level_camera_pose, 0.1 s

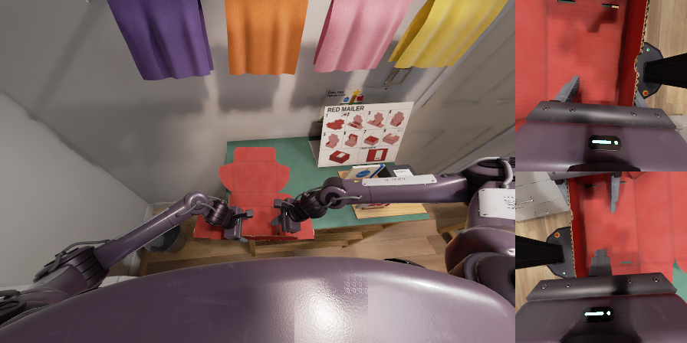R 67 671 211, -49 87 1, 1 0 100, 0. L -52 726 201, 38 92 2, -1 2 -100, 81. Base. Head -5 56. Camera 1588, 0 83 56, 100 0 0
R517668303451587501501500600000 L487681300538592502499502400081 B500500500 E500500

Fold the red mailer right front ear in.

R526663296440580503505500600000 L487683300538593500499500400080
